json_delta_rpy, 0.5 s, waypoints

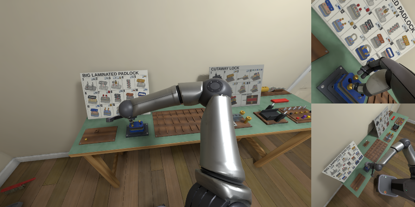R 521 -144 91, 0 0 -100, 90 -43 0, 20, tips 13 23 105, 20 55 105, 5 56 105, -8 34 55. Base. Head -32 40. Camera 123 -47 542, 65 -41 -64, -53 -85 0

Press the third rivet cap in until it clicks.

{"arm": {"position": {"x": 0.9, "y": -0.8, "z": -12.8}, "thumb": {"thumb_x": 0.2, "thumb_y": 0.4, "thumb_z": 0.0}, "index": {"index_x": 0.0, "index_y": 0.5, "index_z": -0.1}, "middle": {"middle_x": 0.3, "middle_y": 0.0, "middle_z": 0.0}, "ring": {"ring_x": -0.3, "ring_y": 0.1, "ring_z": -0.1}}, "base": {"forward": -0.1, "left": -0.1, "turn_left": 0.0}, "head": {"pan": 0.2, "tilt": 0.0}}
